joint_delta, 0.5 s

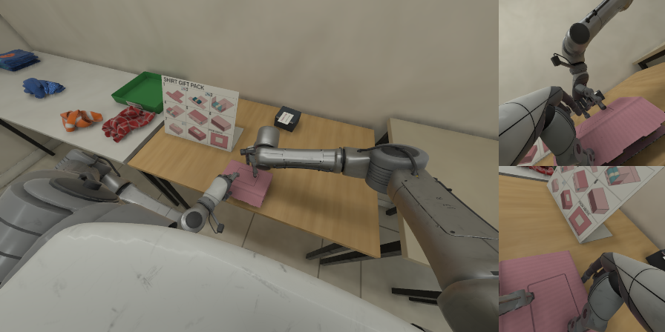R joints 68 13 -90 92 51 -59 68, 513 170 62, -32 -7 -94, 76 58 -30, 48, tips 11 4 134, 18 89 136, 7 47 80, -11 44 72. L joints 20 60 -97 121 -66 -78 121, 398 203 81, 62 -12 -78, -77 8 -63, 44, tips 12 -10 132, 16 -93 134, 7 -47 80, -11 -43 71. Torso joints 820. Base. Head 21 56. Camera 121 28 706, 52 20 -83, 36 -93 0

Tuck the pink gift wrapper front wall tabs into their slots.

R500500500499501501499504t500500500i498509499m500500500r500500500 L497503500503489497501501t500501500i500500501m500500499r500500499 B500500500
